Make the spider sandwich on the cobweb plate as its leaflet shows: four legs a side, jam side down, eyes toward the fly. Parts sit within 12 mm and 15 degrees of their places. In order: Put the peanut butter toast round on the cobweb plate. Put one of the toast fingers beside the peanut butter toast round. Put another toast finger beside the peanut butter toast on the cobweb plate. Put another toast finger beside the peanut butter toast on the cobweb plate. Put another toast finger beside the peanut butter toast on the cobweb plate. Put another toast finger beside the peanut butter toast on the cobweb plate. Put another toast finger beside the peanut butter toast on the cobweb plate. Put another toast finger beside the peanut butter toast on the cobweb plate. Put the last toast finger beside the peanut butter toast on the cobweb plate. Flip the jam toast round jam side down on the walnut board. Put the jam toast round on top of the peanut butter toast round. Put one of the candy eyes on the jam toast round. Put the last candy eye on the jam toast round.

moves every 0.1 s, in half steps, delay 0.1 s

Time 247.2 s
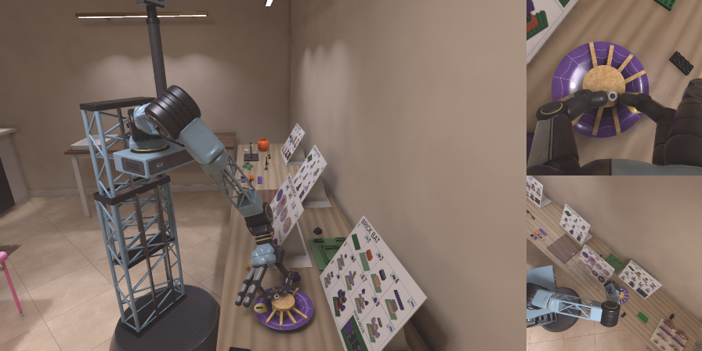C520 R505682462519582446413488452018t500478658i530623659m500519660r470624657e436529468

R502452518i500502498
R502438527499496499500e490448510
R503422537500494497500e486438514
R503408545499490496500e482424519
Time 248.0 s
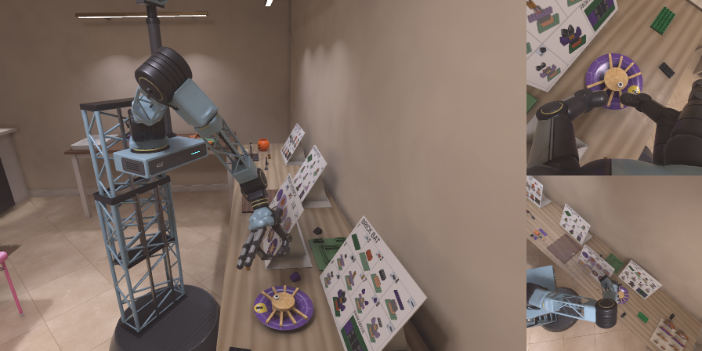C520 R507650479528580447418491443017t500478658i530625657m500519660r470624657e430502476

R505402569501488496500
R506402571501488496500
R508404575500488497500
R506406576500486497500e475418554
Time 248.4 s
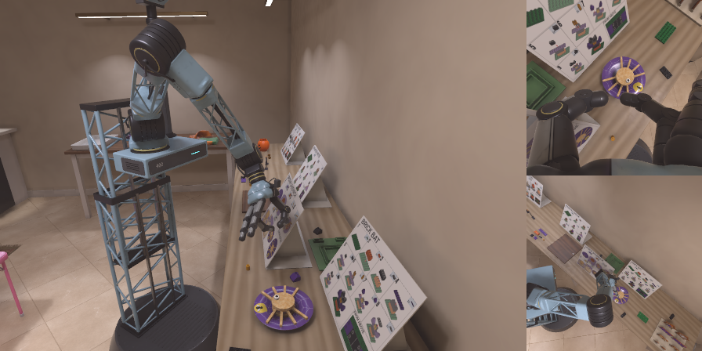C520 R507632491534579450422494437017t500478658i530625657m500519660r470624657e427488483

R506408579501486496500
R506410579503488497500
R506412582503488497500
R506414588503488497500e472426571
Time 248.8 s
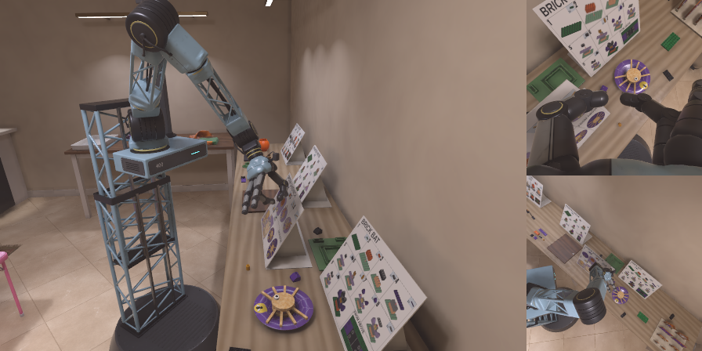C520 R509614507540579453428496431017t500478658i530625657m500519660r470624657e422472495

R506418588503490497500e472432571
R506424590503490497500e475438574
R507428596503490500500e478442577
R507432602503492500500e481448577
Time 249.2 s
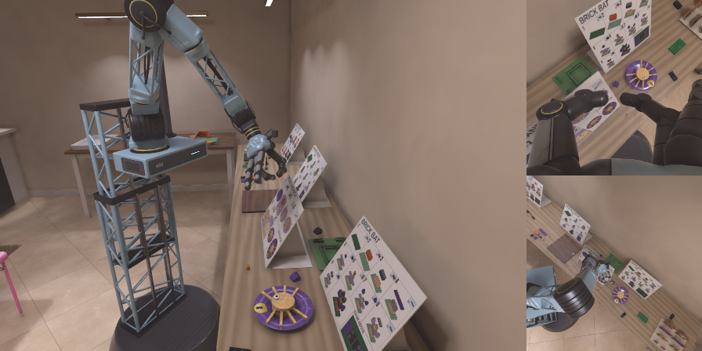C520 R510596528546578458434498425017t500478658i530625657m500519660r470624657e416455513

R505440603503494500500e489456571
R504452607501494499500e499468564
R505462612e513478555
R504474616e529490548
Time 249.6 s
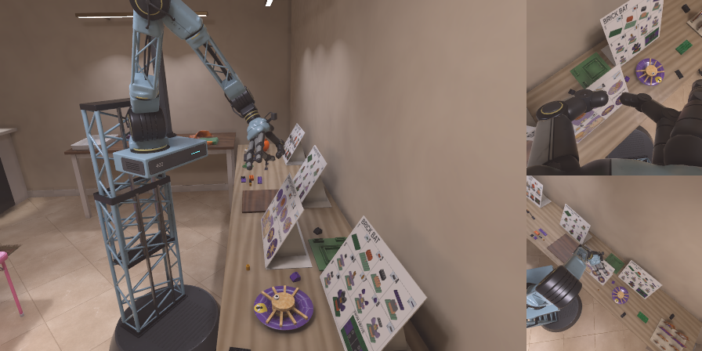C520 R510587546548578460436499423017t500478658i530625657m500519660r470624657e414449524

R502486615501500501500e546500539
R501500610
R500512603500502503500
R499524595500502503500
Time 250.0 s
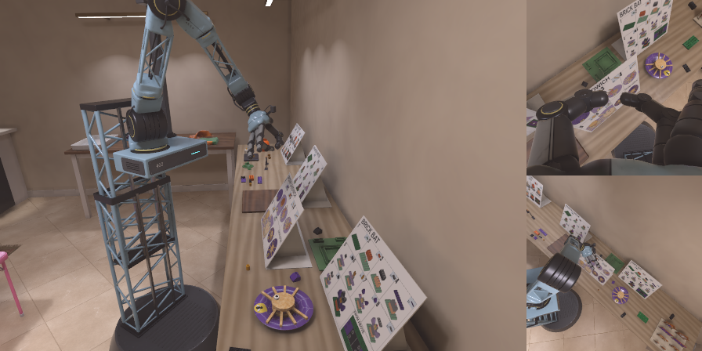C520 R510584569547579460436499423017t500478658i530625657m500519660r470624657e422448533

R499530589500504503500
R498538582500504503500
R498544579500504503500e595548532
R498550579500504503500e597554536
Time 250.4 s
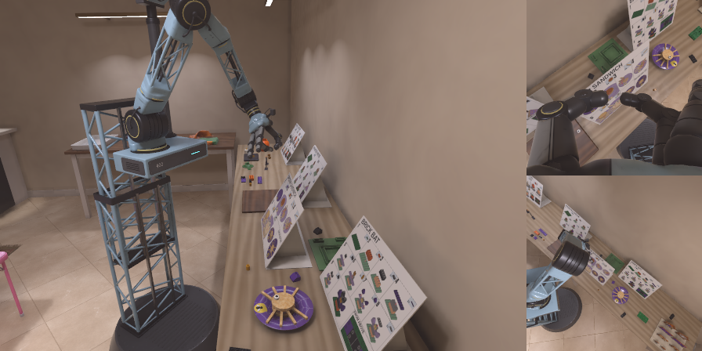C520 R510592588544579458434497425017t500478658i530625657m500519660r470624657e444457542

R495558579500504503500e598560546
R495564579499506501500e598566557
R494574581499506504500
R495582582499506504500
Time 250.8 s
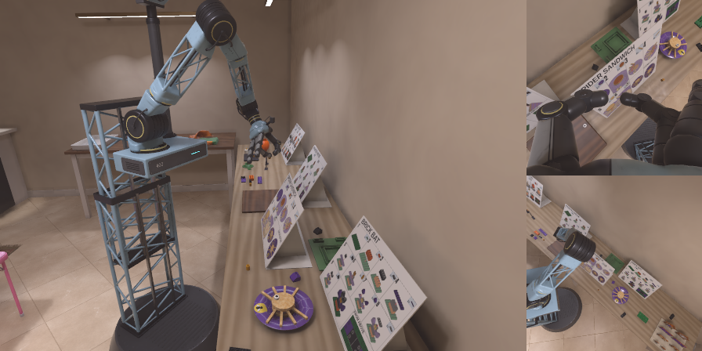C520 R509605604541580456431496428017t500478658i530625657m500519660r470624657e464470553

R495590579499506504500
R495594576500506503500
R495596574500506503500e577596573
R495598568500504503500e569600570
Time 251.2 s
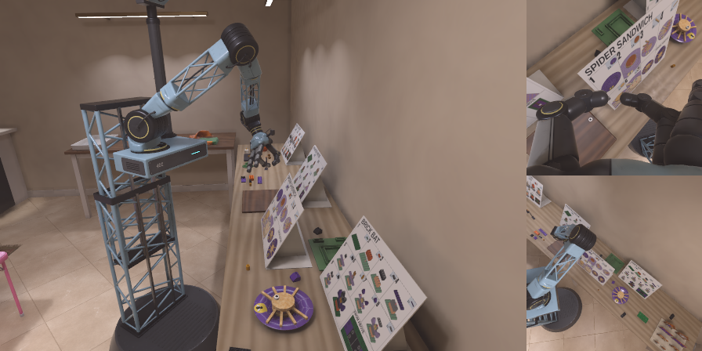C520 R508624620537580453428493431017t500478658i530625657m500519660r470624657e481488569

R494602564500504503500
R495604562500504503500
R495606557500504503500
R496608552501504504500
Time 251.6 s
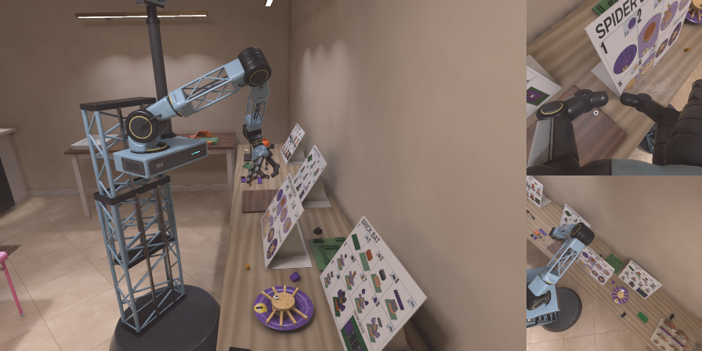C520 R507645632533581451426490434017t500478658i530625657m500519660r470624657e492508584

R496608550501504504500e532600556
R495606548503504503500e526602554
R495600542501504501500e520594545
R496592535501502501500
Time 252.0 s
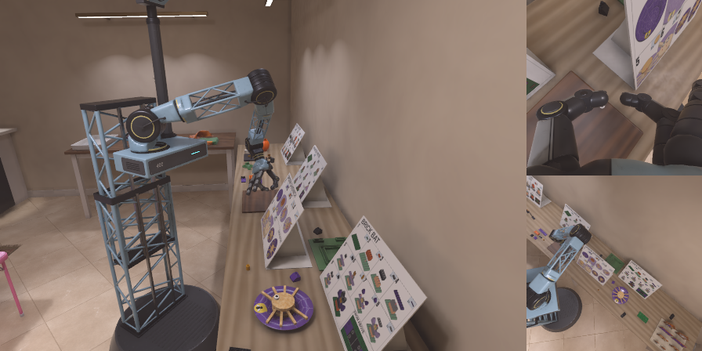C520 R506664641530581450424489436017t500478658i530625657m500519660r470624657e496523593

R496574527501502501500
R497558520
R499538513503500500500
R500524506
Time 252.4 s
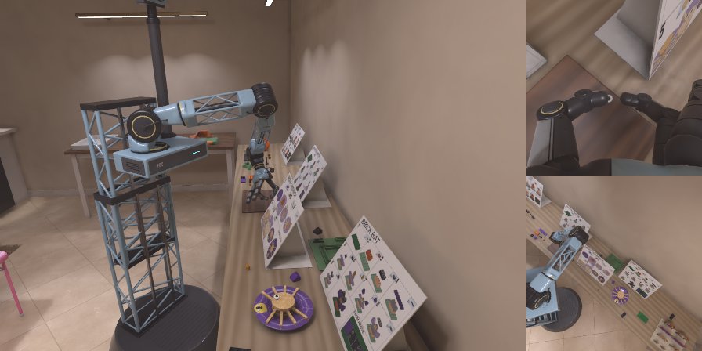C520 R505678646528582450423488437017t500478658i530625657m500519660r470624657e498538601

hold
R500504500
hold
hold
hold
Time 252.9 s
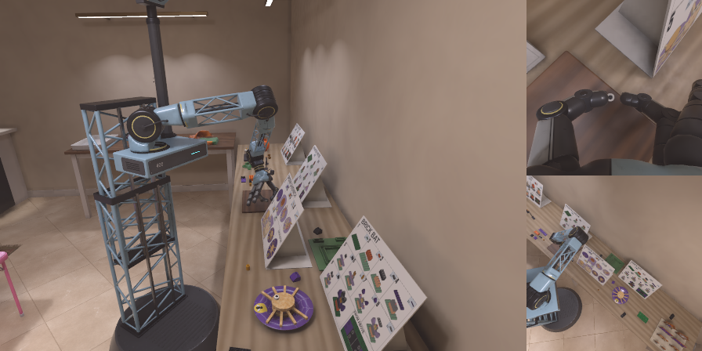C520 R505680646528582450423488437017t500478658i530625657m500519660r470624657e498541601

R500504500t500497500m500503500
R500512500t500494500m500506500
R499522501t500495500
R499530501
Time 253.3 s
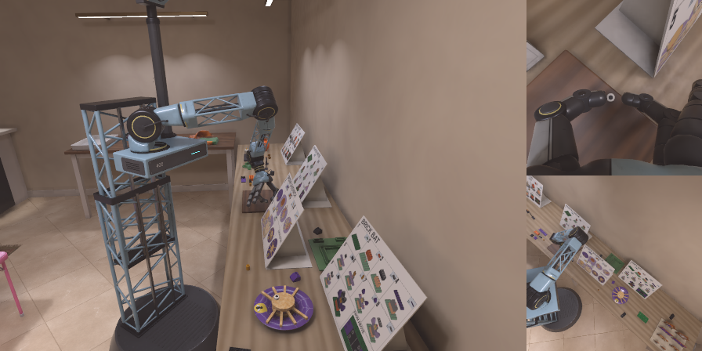C520 R505682646528582450423488437025t500475658i530625657m500523660r470624657e498541602

R497534500
R500534500
R500528500
R500520500
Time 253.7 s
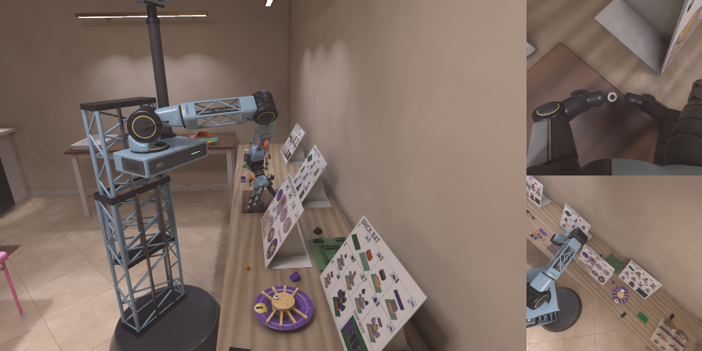C520 R505689647528582450423488437028t500473658i530625657m500525660r470624657e498546603

R499512499
R500506500
R499506499
R499506499500500503500
Rt500498502
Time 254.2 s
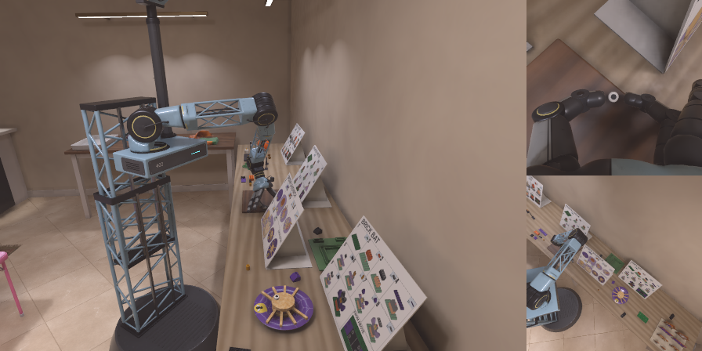C520 R505691647529582451423489437028t500474657i530625657m500525660r470624657e498548604

hold
hold
R499502499t500503502m500496500
R499500499t500504501m500495500
Rm500495500
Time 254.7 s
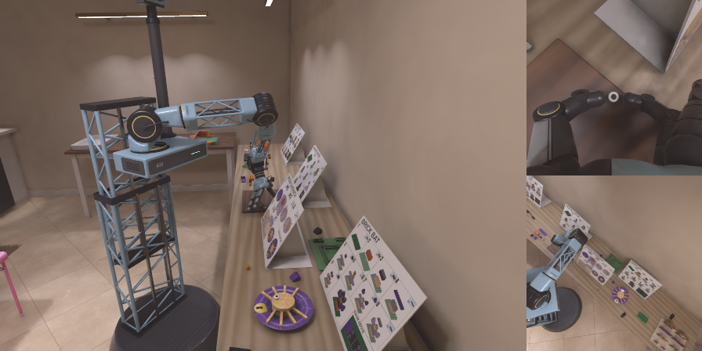C520 R505690647528583451423489437023t500476658i530625657m500522660r470624657e498548604

Rt500503500m500495500
Rt500503501m500495500
Rm500495500
Rt500503500m500495500
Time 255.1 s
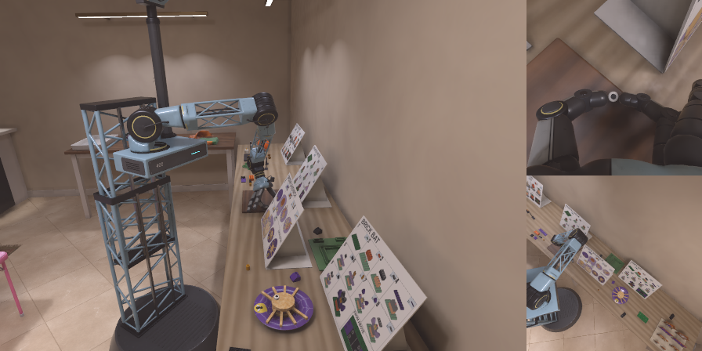C520 R505690647528582451423488437014t500479658i530625657m500516660r470624657e498548604

Rt500504500m500495500
Rt500504500m500495500
Rt500499500m500499499
R500498497t500501498i500497502m500496497r500498502
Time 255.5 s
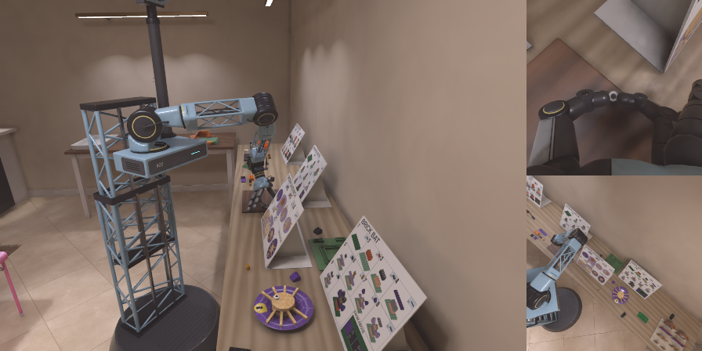C520 R505690647528582451423488437010t500481658i530625657m500514661r470624657e498548604

R500494497t500502498i500493506m500494496r500494505
R499484499i500493506m500496498r500493506
R499474499t500502499i500492506m500497499r500492506
R500464500i500492506r500493506
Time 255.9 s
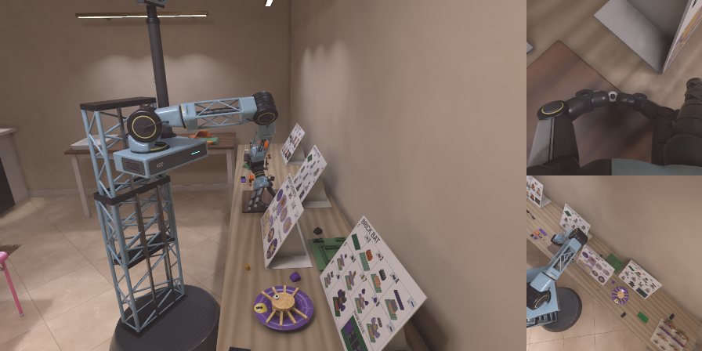C520 R505688647528582451423488437010t500480658i530618662m500513660r470619662e498547603

R500460500i500493505r500493505
R501464501
R500476500
R499488499
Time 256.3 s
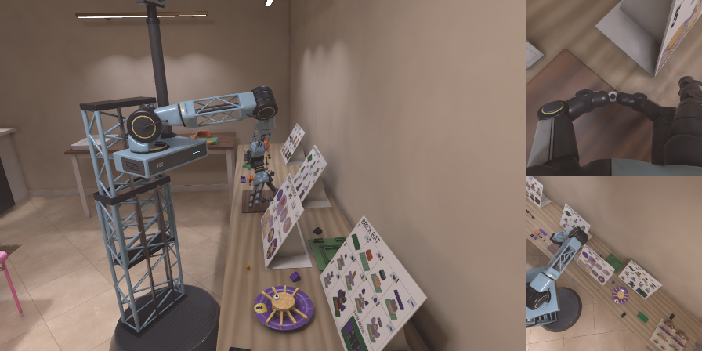C520 R505681647528582451423488437010t500480658i530611668m500513660r470610668e498541602

hold
hold
hold
R501494499
R500486494
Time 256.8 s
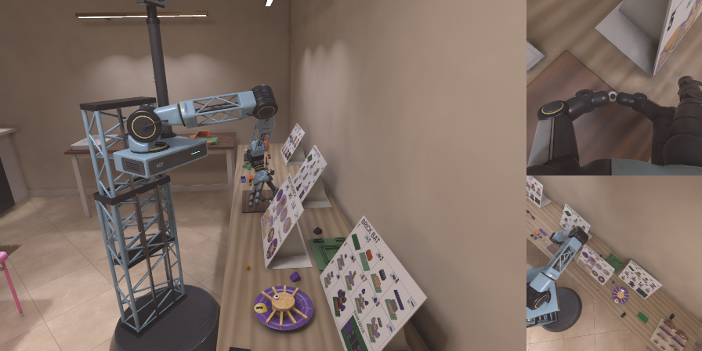C520 R505680647527582450423488437010t500480658i530610668m500513660r470610668e498540601

R500470489
R498456479500498497500
R498438470e497446463
R498424462500496497500e494434452
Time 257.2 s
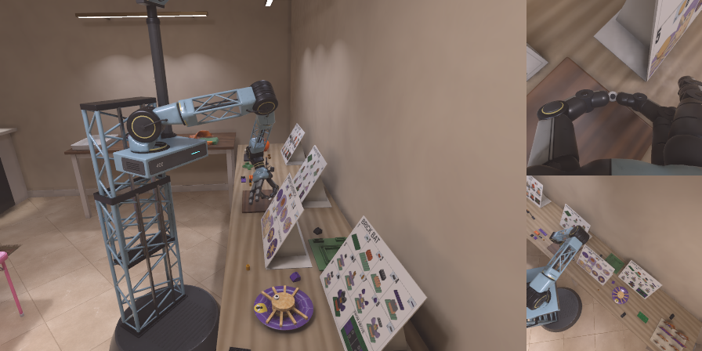C520 R505674644529582451424489437010t500480658i530610668m500513660r470610668e498535599

R500408455500496497500
R500400446500496497500
R498398439500496497500
R499402432499496496500
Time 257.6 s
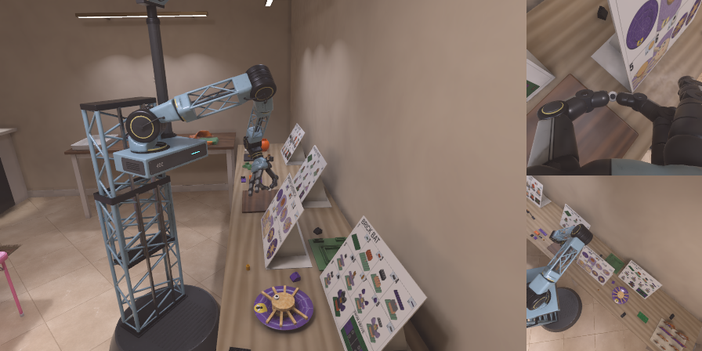C520 R505655634532582452425491434010t500480658i530610668m500513660r470610668e496519588

R501406428499496496500
R499408426500496497500e457408424
R498414417500496497500e451412416
R498420411500496497500e444414414
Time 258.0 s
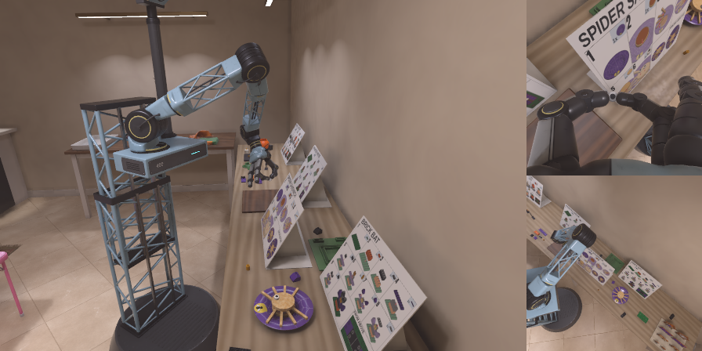C520 R505634618537581454428494431010t500480658i530610668m500513660r470610668e486495569

R501426405501498496500
R499432404501498496500
R498438397500498497500
R498444394500498497500
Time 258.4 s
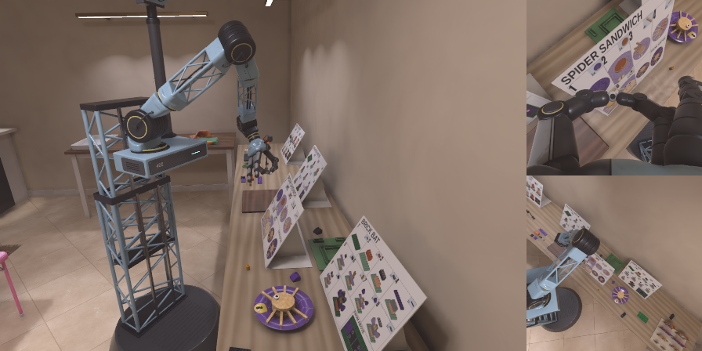C520 R505622601540581456429496430010t500480658i530610668m500513660r470610668e475482556

R500452391500500497500e417436422
R500462388500502497500e420446424
R500470385501504499500e419454431
R499476384500504497500e420458439
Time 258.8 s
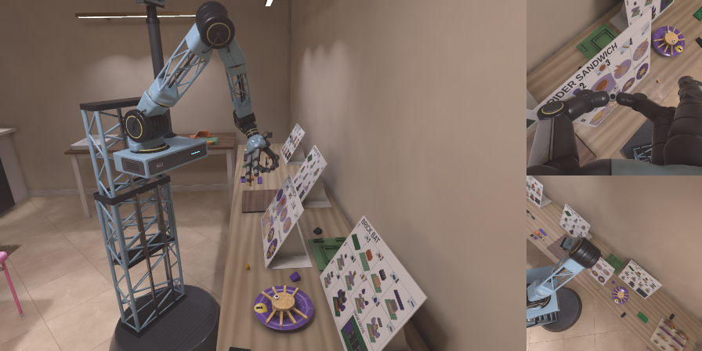C520 R505613579541580457429498429010t500480658i530610668m500513660r470610668e459469541

R498486383500506497500
R499496381500506497500
R502506381501508499500
R500512383500510500500
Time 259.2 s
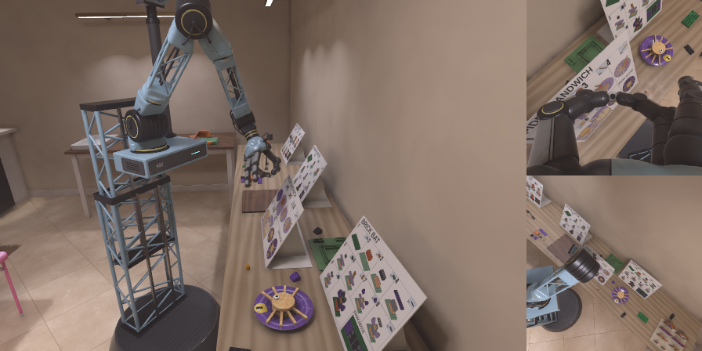C520 R505611556541580456427500432010t500480658i530610668m500513660r470610668e444462529

R499518384497512500500e473510445
R499526387497512500500
R500536388497512500500
R500542388499512501500
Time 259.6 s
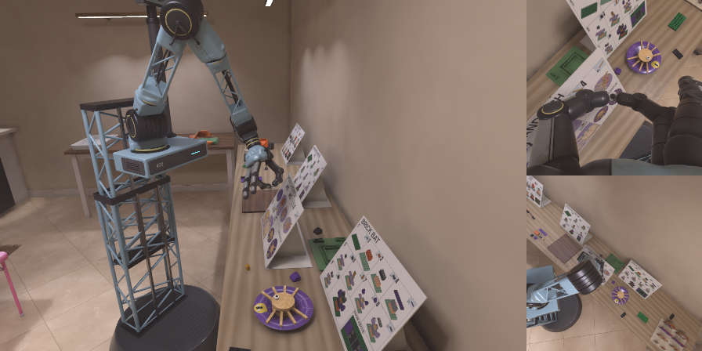C520 R505616529536580452421499439010t500480658i530610668m500513660r470610668e437465516

R500546391499514501500
R502550392499514501500
R502556395497514503500e507552442
R502560398497516503500e509558442
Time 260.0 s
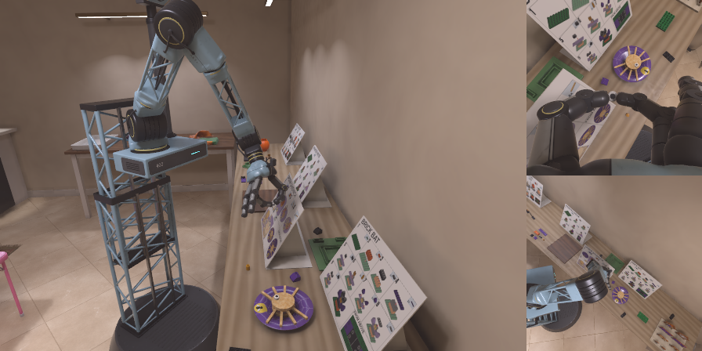C520 R505625510531580449416497445010t500480658i530610668m500513660r470610668e437470507

R502562401497516503500e512560445
R501564402497514503500
R501568402499514504500
R502574407499514504500
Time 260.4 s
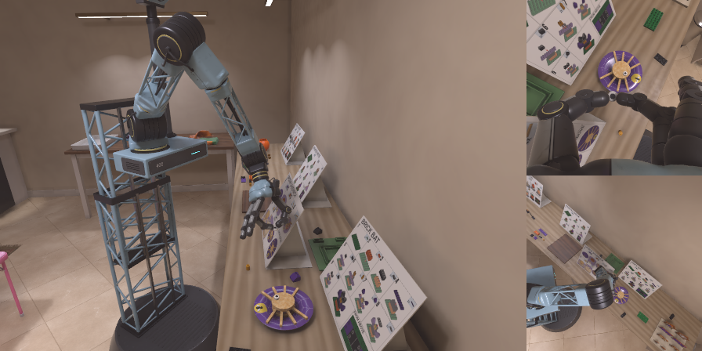C520 R506639488522580444411494456010t500480658i530610668m500513660r470610668e440485494

R503576411500514506500
R502580415501512504500
R501580417501512504500e509574456
R499582421501510504500e511582457
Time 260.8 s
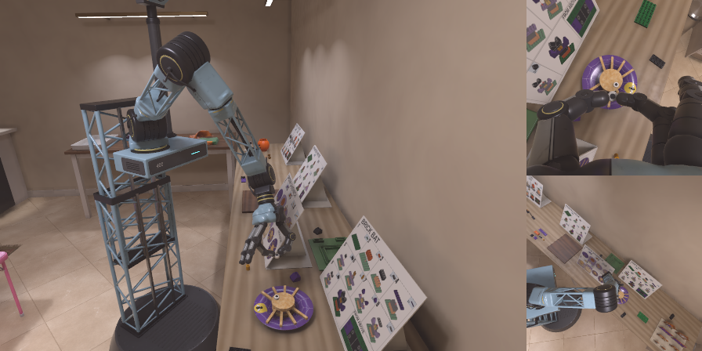C520 R506653472515581443408491463010t500480658i530610668m500513660r470610668e442495488

R502578432501510504500
R502572443500508503500
R502560460501506501500
R501546470501504501500
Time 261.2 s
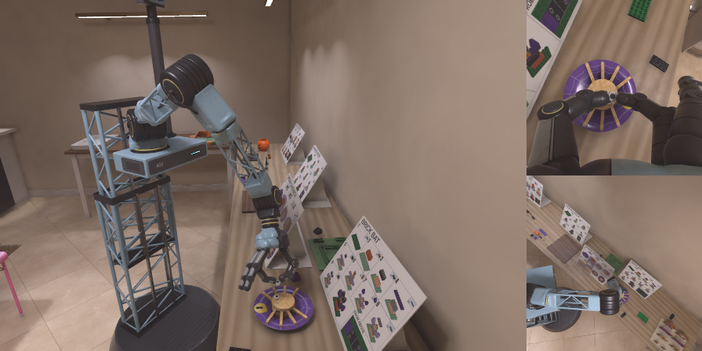C520 R506670458508582444406488469010t500480658i530610668m500513660r470610668e445513480

R500530483
R501520493
R501508499
hold
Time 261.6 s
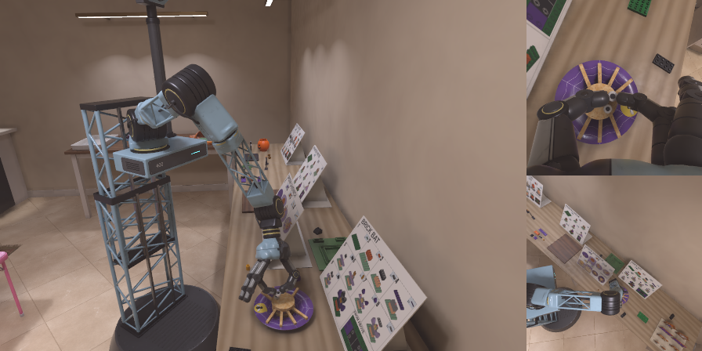C520 R506675455507582444405488470010t500480658i530610668m500513660r470610668e446517479

hold
R500504500
R500512500
R497520500
R497526500
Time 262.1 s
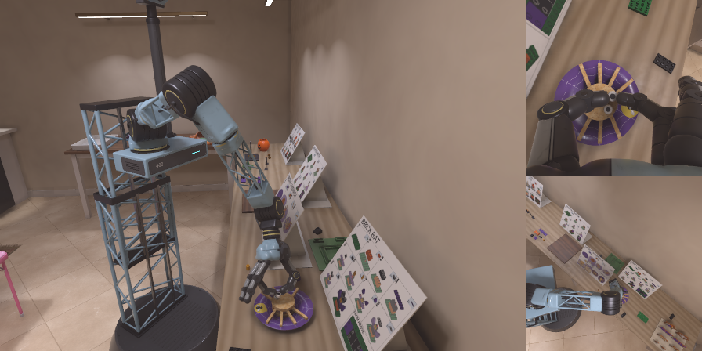C520 R506676455507582444405488470010t500480658i530610668m500513660r470610668e447519478

R497528500
R497528500
R499522501
R500516500
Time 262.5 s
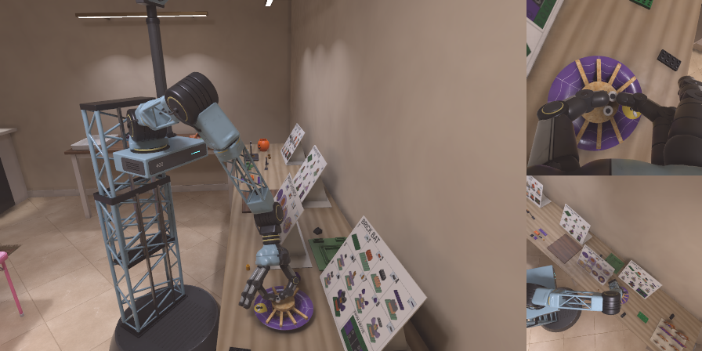C520 R506681455507582444405488470010t500480658i530610668m500513660r470610668e448523478

R501508499
R500506500
hold
hold
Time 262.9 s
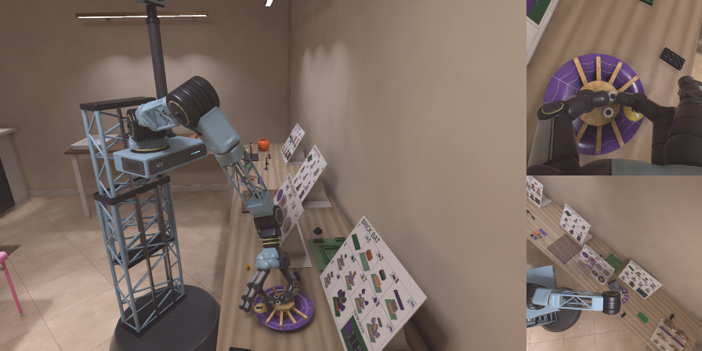C520 R506684455507582444405488470010t500480658i530610668m500513660r470610668e448525477

hold
hold
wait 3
R499502501
hold
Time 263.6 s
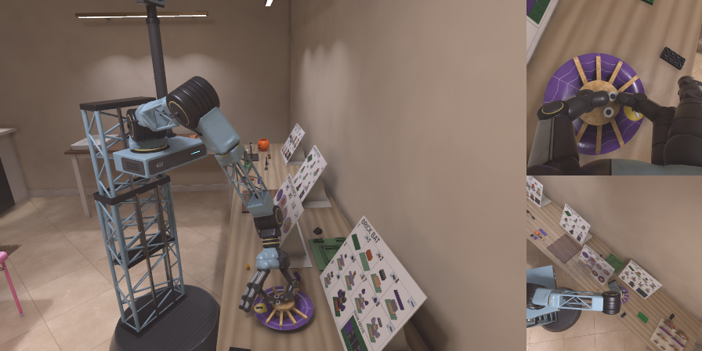C520 R506684455508582444405488470010t500480658i530610668m500513660r470610668e448525477

hold
hold
Rm500498499
Rt500501500m500499500
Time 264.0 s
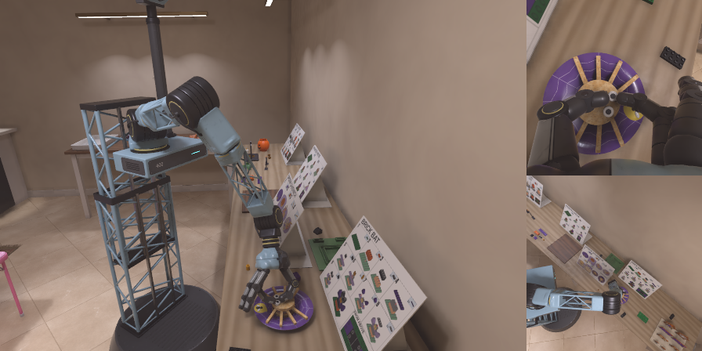C520 R506684455508582444405488470010t500480658i530610668m500513660r470610668e448525477

Rt500499500m500501500
hold
Rt500498500m500501500
Rt500498500m500502500
Rt500495500m500504500
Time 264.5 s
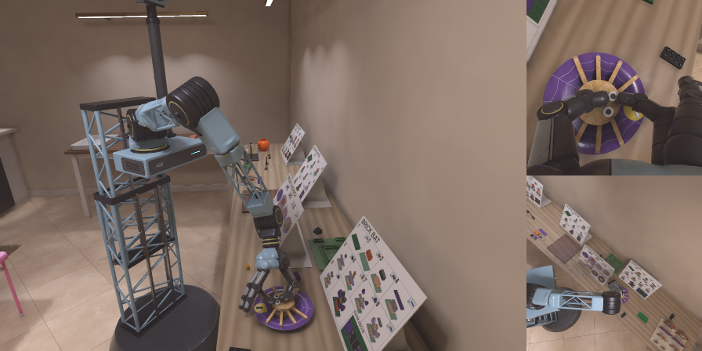C520 R506684455508582444405488470011t500480657i530610668m500514660r470610668e448525477

hold
Rt500495501m500502500
hold
Rt500497501
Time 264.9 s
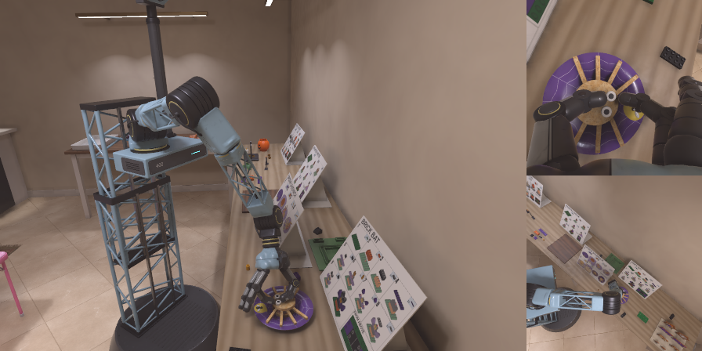C520 R506684455508582444405488470018t500476657i530610668m500517660r470610668e448525477

R501498499
R501492499
R500482500
R499470501t500502501i500506495m500502500r500506496
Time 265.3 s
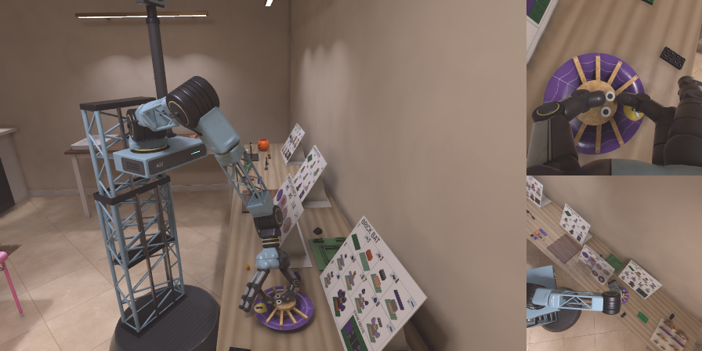C520 R506683455508582444405488470020t500474658i530610668m500517660r470610668e448524477

R500458500t500504500i500510492r500510493e484466502
R501454499t500504500i500511492r500511492
R499462499t500503500i500508494r500508494
R500474500i500505496r500504496
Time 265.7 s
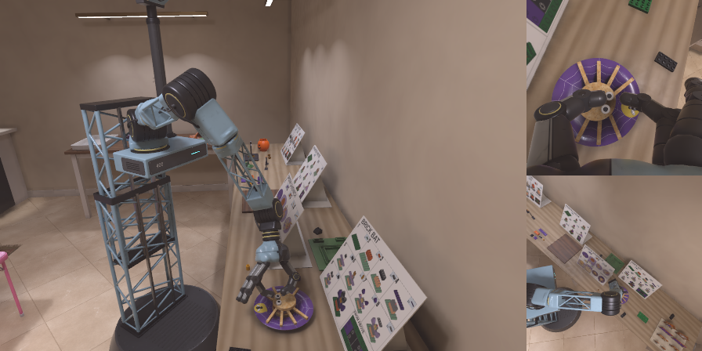C520 R506676455508582444405488470019t500477658i530619661m500519660r470620661e446518478

R500488500r500502498
Rr500503497
Rr500503497
Rr500505496
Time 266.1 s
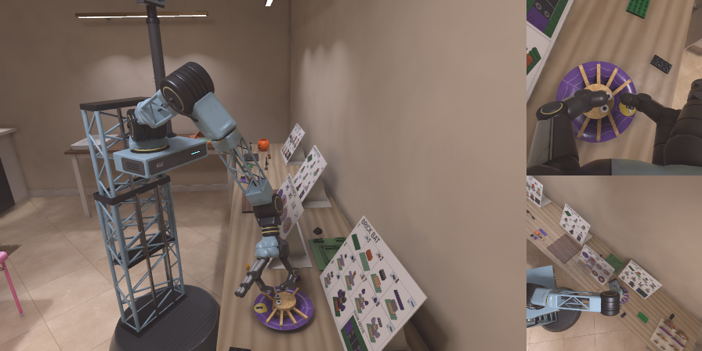C520 R506673455508582444405488470018t500478658i530624657m500519660r470621660e445515479

hold
R500496503t500497500m500503500r500504496
R497490506499500499500t500494500m500507500r500501499
R494480511499498496500t500490500m500510500
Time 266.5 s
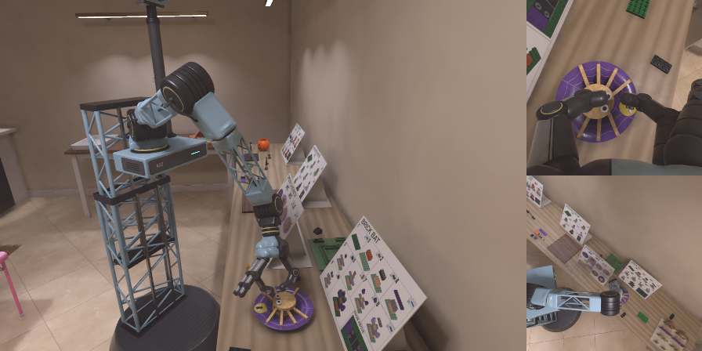C520 R506673455507582444405488470019t500477658i530624657m500520660r470625657e445515479

R489470517497494494500t500488501m500511499
R486458523499490493500t500488503m500511503
R485448527497490492500t500488508m500511508
R482442530498490490500t500488512m500510512
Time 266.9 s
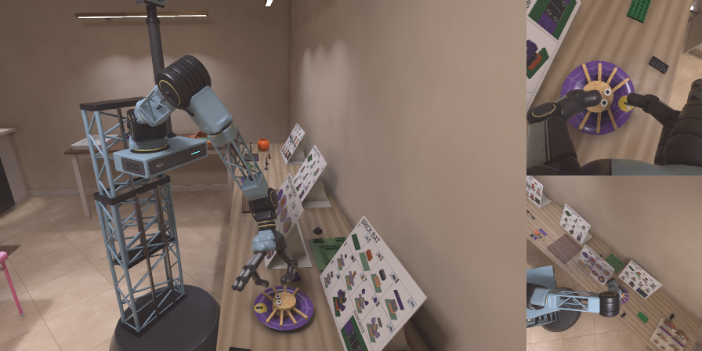C520 R504665459514581443406492466047t500464660i530624657m500534662r470625657e441507479

R482442530498488490500t500490514m500506512
R483444528497488492500t500490510m500510510
R486452526497490492500t500491505m500512505
R490462521499494493500t500490501m500513502
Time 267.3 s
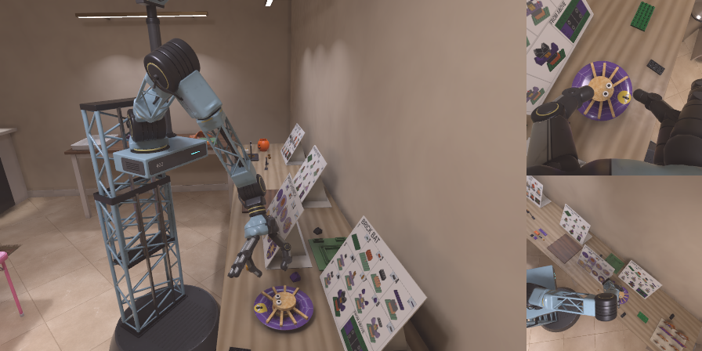C520 R501655464522579443409497460070t500451674i530624657m500545676r470625657e435499481

R492474514500496494500t500491500m500511501
R496486507m500507500e484490496
R497494503t500496500
hold
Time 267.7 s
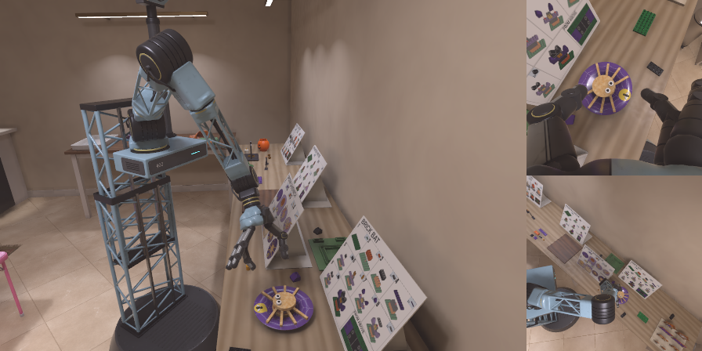C520 R499649468527578443410500456096t500440676i530624657m500559678r470625657e431494481

hold
hold
hold
hold
